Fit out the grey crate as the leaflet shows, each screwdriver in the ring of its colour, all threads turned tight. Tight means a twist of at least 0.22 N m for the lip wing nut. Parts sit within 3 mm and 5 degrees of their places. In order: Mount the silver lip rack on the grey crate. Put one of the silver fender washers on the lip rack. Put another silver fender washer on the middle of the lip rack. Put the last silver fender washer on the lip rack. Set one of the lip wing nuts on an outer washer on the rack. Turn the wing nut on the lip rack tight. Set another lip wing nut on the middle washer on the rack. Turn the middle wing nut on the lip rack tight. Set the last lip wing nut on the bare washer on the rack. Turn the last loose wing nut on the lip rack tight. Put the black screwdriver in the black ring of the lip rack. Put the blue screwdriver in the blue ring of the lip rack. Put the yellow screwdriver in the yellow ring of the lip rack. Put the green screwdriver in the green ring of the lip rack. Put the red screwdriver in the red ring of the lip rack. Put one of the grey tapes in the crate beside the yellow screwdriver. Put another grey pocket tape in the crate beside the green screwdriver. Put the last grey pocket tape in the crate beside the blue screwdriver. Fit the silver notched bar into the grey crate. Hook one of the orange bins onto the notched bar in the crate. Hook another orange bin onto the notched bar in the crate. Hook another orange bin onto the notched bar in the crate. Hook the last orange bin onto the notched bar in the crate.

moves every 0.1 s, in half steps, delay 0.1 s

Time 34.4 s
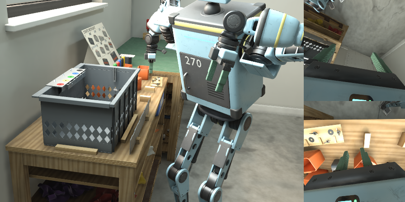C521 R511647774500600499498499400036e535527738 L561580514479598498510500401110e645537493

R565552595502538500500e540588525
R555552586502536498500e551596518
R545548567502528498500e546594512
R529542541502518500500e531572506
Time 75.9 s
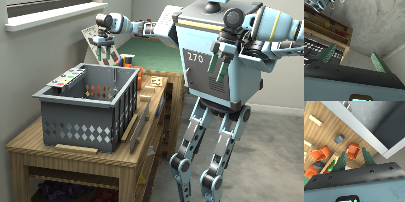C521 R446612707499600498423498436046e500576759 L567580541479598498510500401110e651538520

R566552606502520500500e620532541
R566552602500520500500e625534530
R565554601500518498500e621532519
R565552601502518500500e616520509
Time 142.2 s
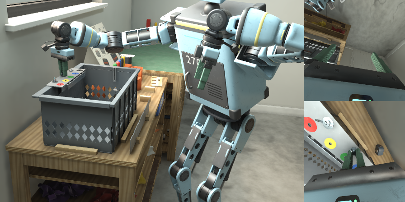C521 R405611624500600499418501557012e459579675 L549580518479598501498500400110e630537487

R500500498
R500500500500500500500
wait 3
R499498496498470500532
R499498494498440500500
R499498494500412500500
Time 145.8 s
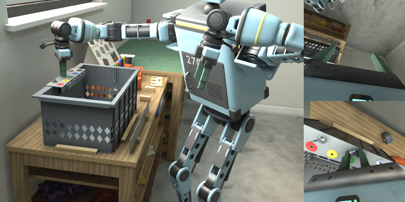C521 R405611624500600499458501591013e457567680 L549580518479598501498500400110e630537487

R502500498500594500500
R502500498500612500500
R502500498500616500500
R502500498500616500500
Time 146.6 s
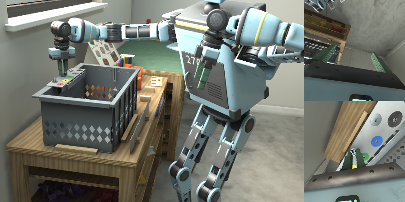C521 R405611624500600498592500539012e458569680 L549580519479598501498500400110e630537487

R499498496500618502500
R499498496500620500500e502504498
R499498496500622500500
R499498496500622500500
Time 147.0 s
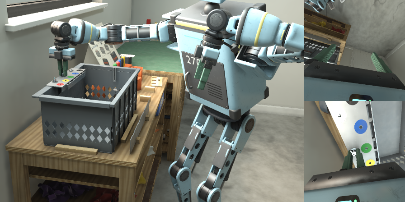C521 R405611624500600499589499454012e458570679 L549580519479598501498500400110e630537487

R499498496500622502500
R499498496500622502500e502504500
R499498496500624502500
R499498496500624502500
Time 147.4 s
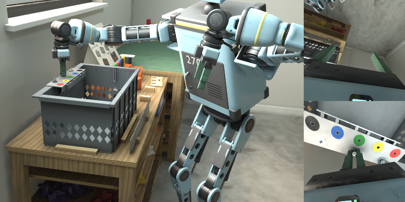C521 R405611624500600499518499402012e458572679 L549580519479598501498500400110e630537487

R499498496498620502500
R499498496498620502500e500504500
R499498496500620502500
R499498496500622502500
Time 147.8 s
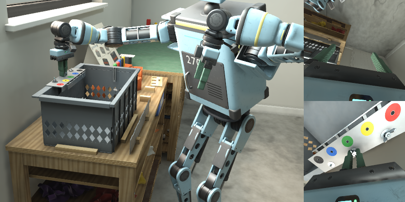C521 R405611624500600499444499417012e458573678 L549580519479598501498500400110e630537487

R499498496500624502500
R499498496500622502500
R499496496500620502500e502506498
R499496496500614502500
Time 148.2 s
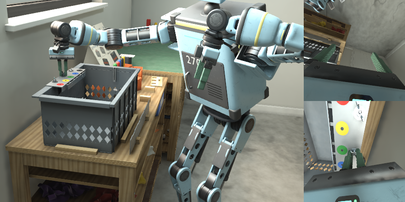C521 R405611624500600499400500504012e458576677 L549580519479598501498500400110e630537487

R499496496498588502500
R499496496498560502500
R499496496500530502500
hold
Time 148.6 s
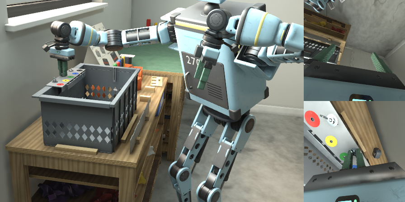C521 R405611624500600499413501549012e458577676 L549580519479598501498500400110e630537487

hold
R500500500500500500500
hold
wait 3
R500498498498472500532
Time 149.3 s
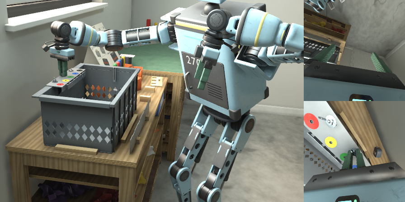C521 R405611624500600499413501549012e458577676 L549580518479598501498500400110e630537487

R499498496498442500500
R499496496500412500500
R500498500500392500500
R500500502500382500500
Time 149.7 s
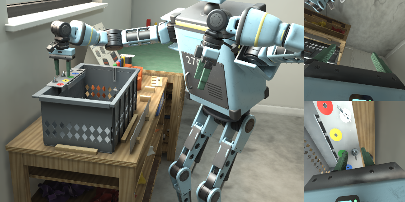C521 R405611623500600498400500492044e458576677 L549580518479598501498500400110e630537487

R500502502500378498500e499486506
R500500498500380498500
R500498500500378500500
R502502500500380500500
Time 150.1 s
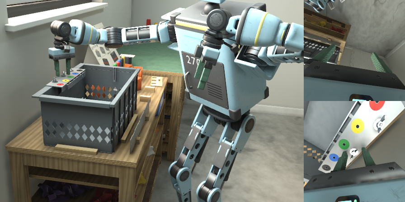C521 R405611623500600498444499417044e458574678 L549580518479598501498500400110e630537487

R500500500500380500500
R500500500500380500500e499490506
R500500500500380500500
R500500500500378500500
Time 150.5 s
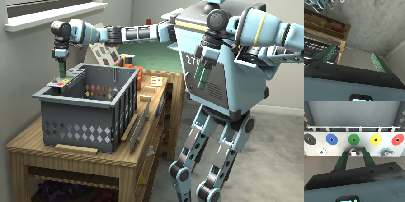C521 R405611623500600498529499404044e458572679 L549580518479598501498500400110e630537487

R500500500500378500500
R500500500500378500500
R500500500502380500500e498486502
R500500500502378500500
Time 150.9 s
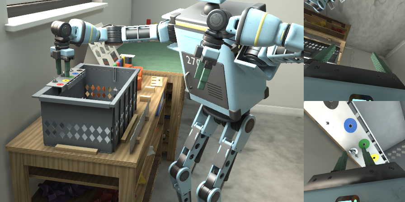C521 R405611623500600499593500464044e458570680 L549580518479598501498500400110e630537487

R500498500500380498500
R498500500500382498500
R498500500500384500500
R500500500500384500500
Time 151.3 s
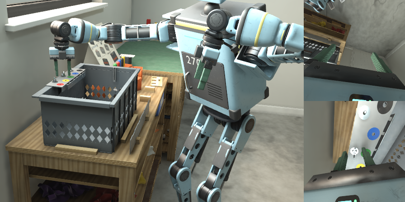C521 R405611623500600499587500549044e457569679 L549580518479598501498500400110e630537487

R502500500500384500500
R500500500500386500500e501490506
R500500502500386500500
R500500502500386500500
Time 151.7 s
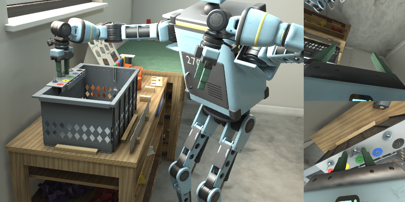C521 R405611623500600499520501598044e457568680 L549580518479598501498500400110e630537487

R500502500500384498500
R500500498500398498500
R500500498500418500462
R500500500500464500500
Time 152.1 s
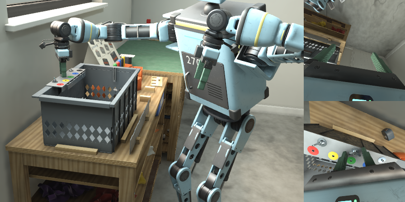C521 R405611623500600499448501586040e457567680 L549580518479598501498500400110e630537487

R500500502500520500500
R502500498498566500500e501498504
R502500498498596500500
R502500498500610500500
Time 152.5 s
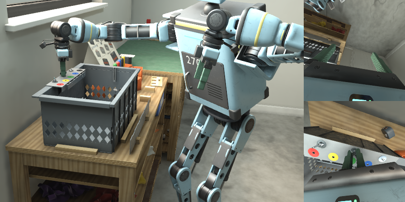C521 R405611624500600498485502599012e457567681 L549580519479598501498500400110e630537487

R502498498500616500500
R501498496500616500500
R501498496500616500500e500500498
R501498496500616500500
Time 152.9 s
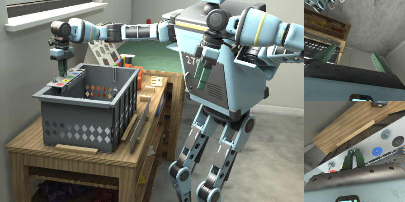C521 R405611624500600498565501576012e457569680 L549580519479598501498500400110e630537487

R501498496500614500500
R501498496500616502500
R501498496500620502500
R501498496500620500500e499502496
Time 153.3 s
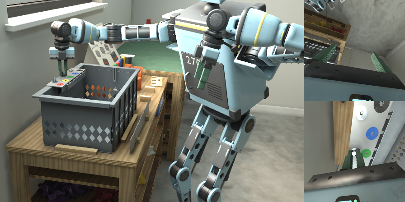C521 R405611624500600499600500500012e458570680 L549580519479598501498500400110e630537487

R499498496500620500500
R499498496500622500500
R499498496500622502500
R499498496500622502500e502504498
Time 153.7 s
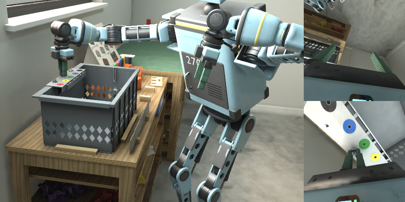C521 R405611624500600499563499422012e458571679 L549580519479598501498500400110e630537487

R499498496500622502500
R499498496498622502500
R499498496498622502500
R499498496500622502500e500504498
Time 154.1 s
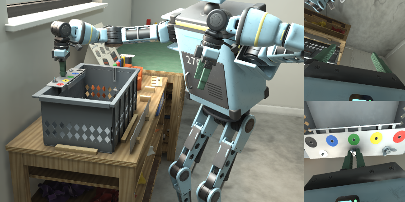C521 R405611624500600499479499402012e458573678 L549580519479598501498500400110e630537487

R499496496500622502500
R499496496500622502500
R499496496500622502500
R499496496498622502500
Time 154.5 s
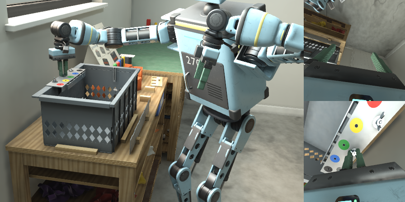C521 R405611624500600499411500455012e458575678 L549580519479598501498500400110e630537487

R499496496498622502500e501506496
R499496496500614502500
R499496496500594502500
R499496496500566502500
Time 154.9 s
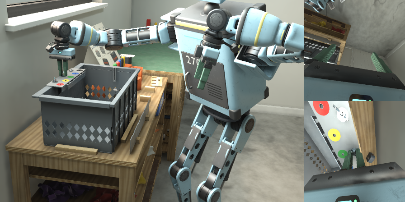C521 R405612624500600499406501534012e458577677 L549580519479598501498500400110e630537487

R499496496498534500500
R499496496498512500500
hold
hold
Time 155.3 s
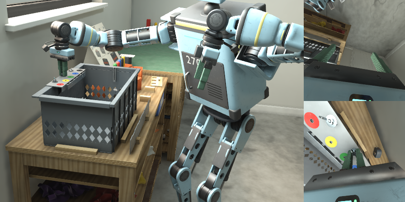C521 R405612624500600499412501548012e459577676 L549580518479598501498500400110e630537487

R500500500500500500500
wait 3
R500498498500474500532
R499496496500446500500
R500496498500420500500
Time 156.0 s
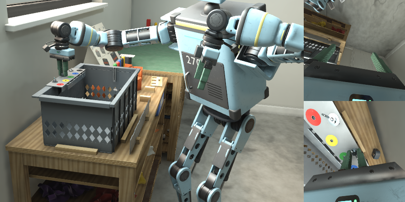C521 R405611623500600499405500531032e458577676 L549580518479598501498500400110e630537487

R500500500500400500500
R500500500500390500500
R500500500500388498500e499486508
R500500500500386498500
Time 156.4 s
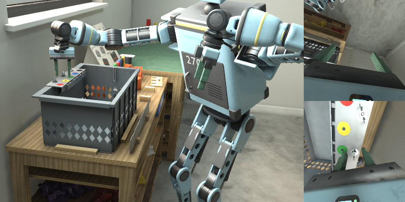C521 R405611623500600499411499455044e458575677 L549580518479598501498500400110e630537487

R500500500500388500500
R502500500500388500500
R500500500500388500500
R498500500500388498500
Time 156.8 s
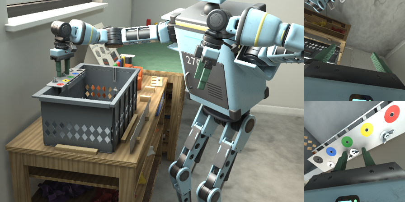C521 R405611623500600499474499404044e458573678 L549580518479598501498500400110e630537487

R500500502500388498500e499488504
R500498500500388500500
R500500500500388500500
R500500500500388500500
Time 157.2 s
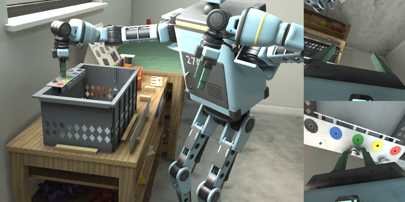C521 R405611623500600499553499415044e458572679 L549580518479598501498500400110e630537487

R500500500500388500500
R500500500500388500500
R500500500500388500500e498488502
R500500500500388500500
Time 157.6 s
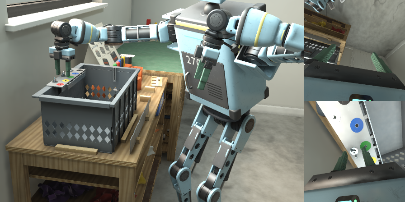C521 R405611623500600498598500482044e458570680 L549580518479598501498500400110e630537487

R500500500500386500500
R500502500502388500500
R500498500500388500500
R500500500500388500500
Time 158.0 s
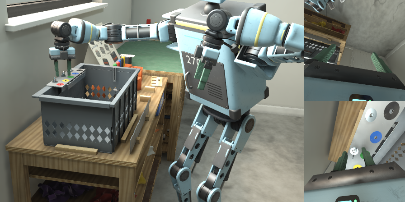C521 R405611623500600498579501561044e458569680 L549580518479598501498500400110e630537487

R500500502500386500500e499490504
R500500500500388500500
R500500500500390500500
R500500500500388500500
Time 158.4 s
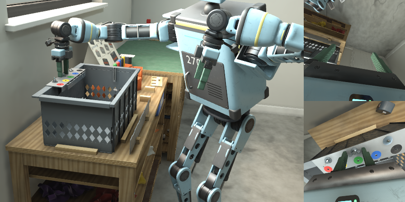C521 R405611623500600498508502600044e457568680 L549580518479598501498500400110e630537487

R500500500500390500500
R500500500500408500500
R500500500500438500462
R500500500500488500500
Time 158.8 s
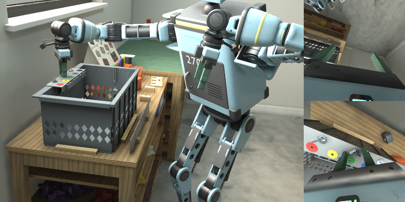C521 R405611623500600498445501584036e457568680 L549580518479598501498500400110e630537487

R500500500500536500500e498494500
R500500500500578500500
R502500498500602500500
R502500498500610500500
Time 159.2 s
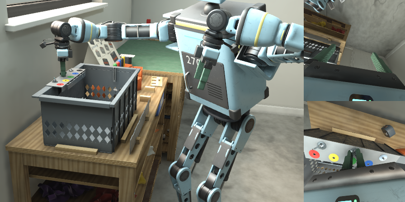C521 R405611624500600499490501600012e457568681 L549580518479598501498500400110e630537487

R502500498500612500500
R501498496500614500500
R501498496500614500500e500500498
R501498496500612500500
